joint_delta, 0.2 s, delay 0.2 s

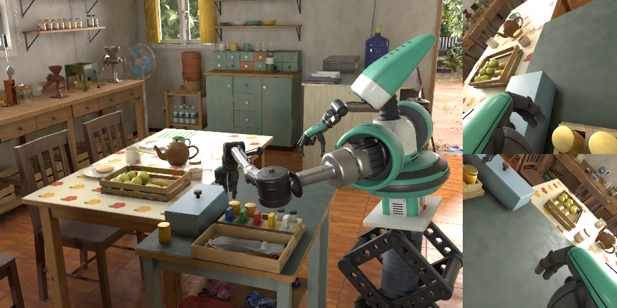R joints 102 90 -88 134 79 -60 25, 422 -253 994, 1 0 -100, 92 38 1, 62, tips 15 9 124, 24 85 126, 6 85 126, -10 40 66, -21 39 60. L joints 80 55 -73 99 79 -58 4, 560 162 937, -2 0 -100, -77 64 1, 54, tips 15 -13 125, 24 -81 125, 6 -81 125, -10 -40 66, -21 -39 60. Torso joints 242. Base. Camera -361 1556 1594, 53 -80 -29, -84 -54 -2

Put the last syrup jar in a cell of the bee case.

R499499499499499501500501t500500500i500500500m500500500r500500500l500500500 L520544503447497499530504t500502500i500499500m500497500r500500500l500499499 B500500500
